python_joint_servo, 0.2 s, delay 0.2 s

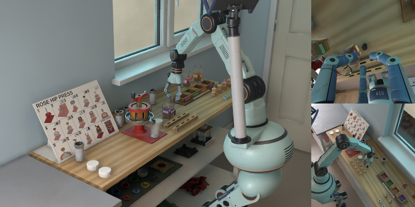R joints 14 26 103 12 44 124, 456 -92 107, 0 11 -99, -84 -54 -6, 35, tips 0 -25 146, 22 13 146, -23 13 147. Torso joints 240. Base. Camera -819 1816 1041, 55 -74 -39, -80 -60 1
arm.servo_j([0.248, 0.451, 1.799, 0.215, 0.774, 2.167])
arm.gripper.move(0.035)
arm.move_thumb(0.000, -0.025, 0.146)
arm.move_index(0.022, 0.013, 0.146)
arm.move_middle(-0.023, 0.013, 0.147)
torso.move(0.240)
base.move(0.000, 0.000, 0.000)

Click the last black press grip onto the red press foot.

arm.servo_j([0.247, 0.461, 1.803, 0.214, 0.755, 2.166])
arm.move_thumb(0.000, -0.026, 0.146)
arm.move_index(0.023, 0.014, 0.146)
arm.move_middle(-0.022, 0.013, 0.146)
